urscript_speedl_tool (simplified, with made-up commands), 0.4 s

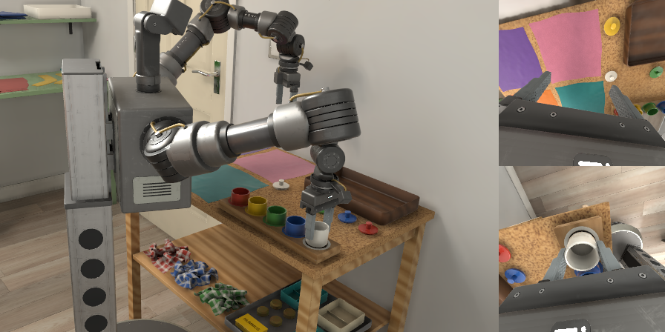R 214 624 1161, 0 100 0, -75 0 -67, 55. L 151 443 1729, 0 100 0, 31 0 -95, 110. Base. Camera 687, 2 36 93, 100 -6 0

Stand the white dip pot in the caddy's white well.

right: speedl(in_tool([0.001, 0.000, 0.036, 0.00, 0.00, 0.00]), a=5)
right: rq_move(137)
left: speedl(in_tool([0.000, 0.000, 0.000, 0.00, 0.00, 0.00]), a=5)
left: rq_move(0)
set_base([0.000, 0.000, 0.000])
